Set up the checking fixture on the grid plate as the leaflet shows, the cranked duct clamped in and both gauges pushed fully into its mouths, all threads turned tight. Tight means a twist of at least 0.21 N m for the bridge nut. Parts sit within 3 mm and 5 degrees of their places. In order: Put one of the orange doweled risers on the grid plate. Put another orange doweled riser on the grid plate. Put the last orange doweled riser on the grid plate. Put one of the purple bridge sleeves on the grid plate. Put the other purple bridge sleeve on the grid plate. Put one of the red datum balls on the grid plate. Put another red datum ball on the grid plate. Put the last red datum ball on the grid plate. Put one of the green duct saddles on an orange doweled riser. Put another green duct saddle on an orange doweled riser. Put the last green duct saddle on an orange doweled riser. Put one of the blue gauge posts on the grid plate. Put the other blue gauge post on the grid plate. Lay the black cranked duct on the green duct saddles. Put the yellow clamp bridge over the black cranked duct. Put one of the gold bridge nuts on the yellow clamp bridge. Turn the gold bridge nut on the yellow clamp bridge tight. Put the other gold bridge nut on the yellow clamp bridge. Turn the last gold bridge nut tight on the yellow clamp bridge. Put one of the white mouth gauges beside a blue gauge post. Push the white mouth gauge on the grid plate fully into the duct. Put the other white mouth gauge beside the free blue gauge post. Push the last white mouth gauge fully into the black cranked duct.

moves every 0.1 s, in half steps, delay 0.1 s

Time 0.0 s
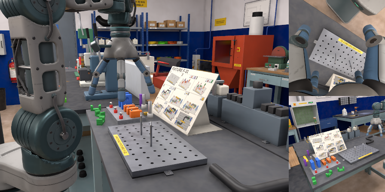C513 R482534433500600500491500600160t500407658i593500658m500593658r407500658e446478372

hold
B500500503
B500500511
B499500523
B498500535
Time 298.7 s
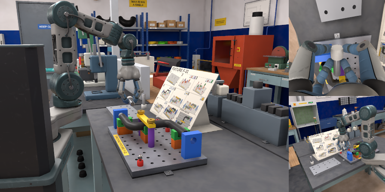C513 R479563521503600497584496446036t500470657i531500658m500525656r476500655e421473485

R432522551499488504500t500520491i470497484m502482491r516497492
R459544533499490502500i470497484m502482491r516497492
R482562515499492502500i470497484m502482491r516497492
R498554499i470497484m502482491r516497492
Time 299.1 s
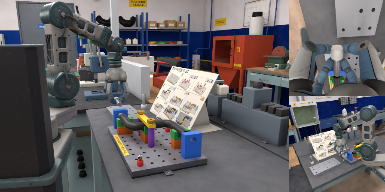C513 R464568531502600496589497454036t500470657i531500657m500525655r476500655e416473488

R503534491i470497484m502483491r515497493
R503514491i470497484m502483491r515496493
Ri470497485m502483492r515496493
Ri470497485m502483492r515496493
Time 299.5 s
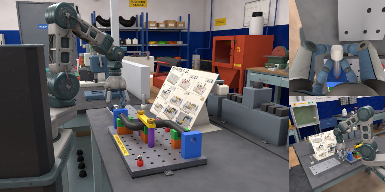C513 R464576530501600496589497455036t500470657i531500657m500525655r476500655e419473490

R500500500500498500500i470496484m502483492r515496493
Ri469496484m502483492r515496493
Ri469496484m502483492r515496493
Ri469496484m502483492r515496493
R498502499503500499500i469496484m502483492r515496493
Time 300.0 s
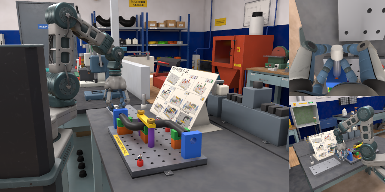C513 R464576530501600496590497456036t500470657i531500657m500525655r476500655e419473490

R499502496i469496484m502483492r515496493
R501500492i469496484m502483492r515496494
R503500491i469496484m502484492r514496494
R503500491i469496484m502484492r514496494
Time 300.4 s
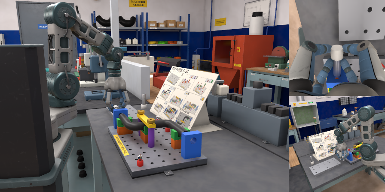C513 R464577529501600497590497456036t500470657i531500657m500525655r476500656e418473489

R504498489i469496484m502484492r515496493
R504498489i469496484m502484493r515496494
R504500489i469496484m502484493r514496494
R504500489i469496484m502484493r514496494
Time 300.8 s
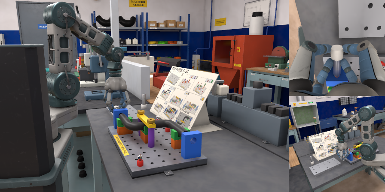C513 R465576527502600497590497456036t500470657i531500657m500525655r476500656e418473488

R500500500i469496484m502484493r514495494
Ri469496484m502484493r514495494
Ri469496484m502484493r514495494
Ri469496484m502484493r514495494
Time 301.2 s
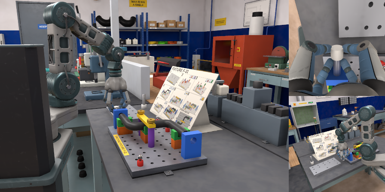C513 R465576527502600497590497456036t500470657i531500657m500525656r476500656e418473488

Ri469496484m502484493r514495494
Ri469496484m502484493r514495494
Ri469495484m502485493r514495494
R501500496i469495484m502485493r514495494
R503500492i469495484m502485493r513495494
R504500489i469495483m502485493r513495494
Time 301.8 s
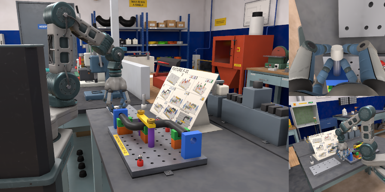C513 R465576527502600497590497456036t500470657i531500657m500525656r476500656e418473488

R504500489t500521490i469495483m502485493r513495494
R504500489i469495483m502485493r513495494
R504500489i469495483m502485493r513495494
R504500489i469495483m502485493r513495494
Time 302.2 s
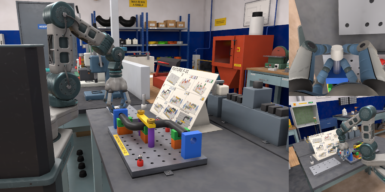C513 R466576524502600497590497456036t500470657i531500657m500525656r476500656e418473487

R504500489i469495483m502485493r513495494
R503500492i469495483m502485493r513495494
Ri469495483m502485493r513495494
Ri468495483m502485493r513495494
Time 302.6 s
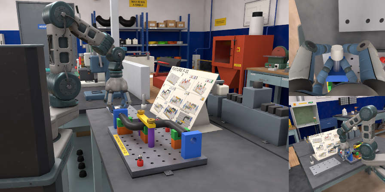C513 R467576522502600497590497456036t500470657i531500657m500525656r476500656e418473486

Ri468495483m502486493r513494494
Ri468495483m502486493r513495494
Rt500515494i477497490m502490496r509497497
Rt500504499i493499498m501497499r503499499
Rt500499500i501500500m500501500r499500500
Rt500497500i503500500m500503500r497500500
Rt500495499i505500499m500506500r493500500
Rt500495500i505500500m500508501r490500501
Rt500495500i504500499m500509501r490500501
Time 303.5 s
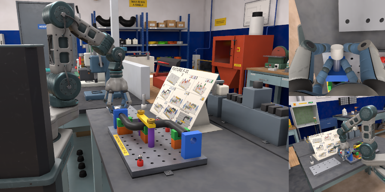C513 R467577522502600497590497456043t500466657i535500658m500529656r473500656e418473486

Rt500499500i501500500m500506501r494500501
Rt500498500i501500500m500508501r493500501
R499500502m500507501r494500501
R499500504r494500501
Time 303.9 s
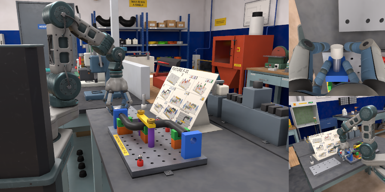C513 R467577522502600497590497456054t500463657i538500657m500536657r464500657e418473486

R498500506m500504501
R498500506m500501500r499500500
Rm500498500r501500500
R499500502r502500500
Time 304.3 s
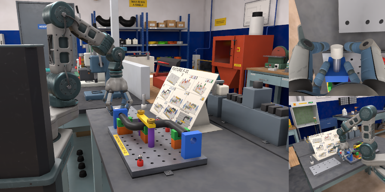C513 R466577523502600497590497456061t500461657i538500657m500542658r459500658e418473487

hold
Rm500498500
Rr501500500
Rm500499500
Rr501500499
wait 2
Rr501500500
R499500504496500499500
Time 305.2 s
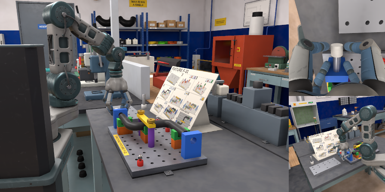C513 R466577524502600497590497456058t500461657i538500657m500539658r461500657e418473487

R496500513489500496500
R494500519481500494500r499500500
R494500517477500492500
R496500513477500492500
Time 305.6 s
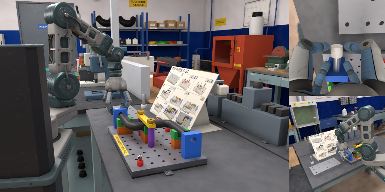C513 R466577526504599490590492456058t500461657i538500657m500539658r462500657e419473490

R496502513479500493500
R495502515479500493500
R495502515479498493500
R494504517479498493500
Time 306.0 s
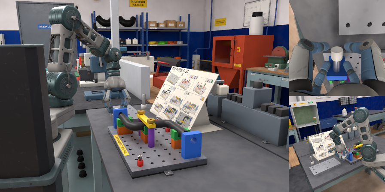C513 R465577528509596474589481458058t500461657i538500657m500539658r461500657e420475500

R494508519481500494500
R492514523487500496500
R492522523
R494520517
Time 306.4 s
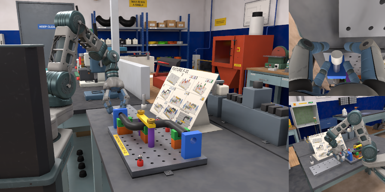C513 R463578532513592462588472462058t500461657i538500657m500539658r461500657e421478510

R497510508
hold
hold
hold
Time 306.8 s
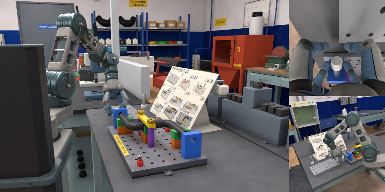C513 R463581534513591462588471462058t500461657i538500657m500539658r461500657e422479513

hold
Rt500511500i488500500m500488500r511500500
hold
Rt500512500i488500500m500488500r511500500
Rt500499499i500500499m500498498r501500499
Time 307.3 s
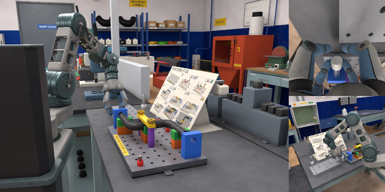C513 R463581534513592462588472462042t500471657i529500658m500532658r467500658e422479513

Rt500500498i496500497m500492495r507500496
Rt500504496i490500494m500484492r515500493
Rt500509495i484500492m500480491r520500491
Rt500508497
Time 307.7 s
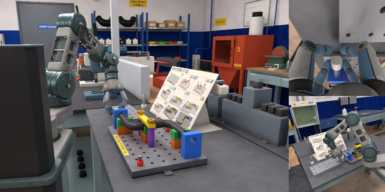C513 R463581534513592462588472462038t500474655i522500654m500531657r468500657e422479513

Ri493500497
Rt500501500i499500499
hold
hold
hold
Ri500500501
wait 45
R500498500502500501500
R500494500506502502500
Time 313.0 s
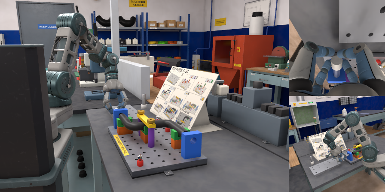C513 R463581534513592462588472462032t500479652i514500650m500530656r468500656e422479513

R500490500508502503500
R501490498509500503500
R501490498509500503500
R501490498509502503500
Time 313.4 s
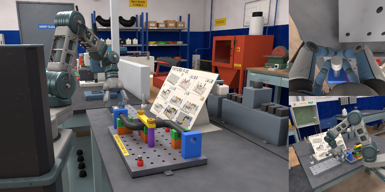C513 R463579534511594467588476460032t500479652i514500650m500530656r468500656e421478509

R500490500509502503500
R502490501508500503500
R501492498506500502500
R502496494
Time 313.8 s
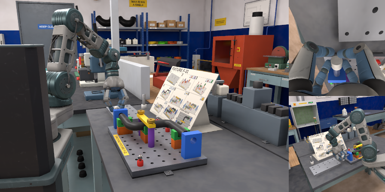C513 R463577534509596473589480458032t500479652i514500650m500530656r468500656e421476505

R503498491
R504500489
R504500489
R504500489
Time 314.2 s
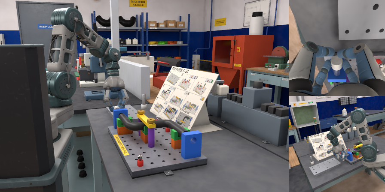C513 R463577532509596474589481458032t500479652i514500650m500530656r468500656e420476503

R504498489
R504498489
R503500491
R503500491
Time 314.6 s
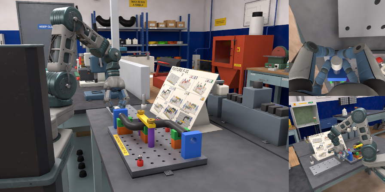C513 R464577530509596474588481458032t500479652i514500650m500530656r468500656e420475501

R503500491
R504498489
R504500489
R504500489
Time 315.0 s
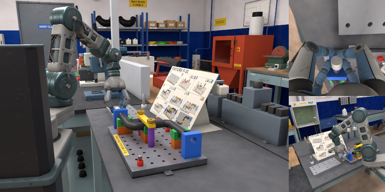C513 R465577528509596474589481458032t500479652i514500650m500530656r468500656e421475500

R503500491
R503500491
R503500491
R503500491
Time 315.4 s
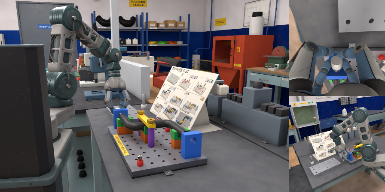C513 R466577526509596474588481458032t500479652i514500650m500530656r468500656e421475499

R503498491
R503498491
R503500491
R503500491
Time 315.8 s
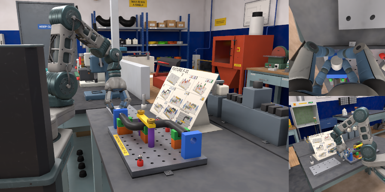C513 R466577524509596474588481458032t500479652i514500650m500530656r468500656e421474498

R503500491
R502500488
hold
hold
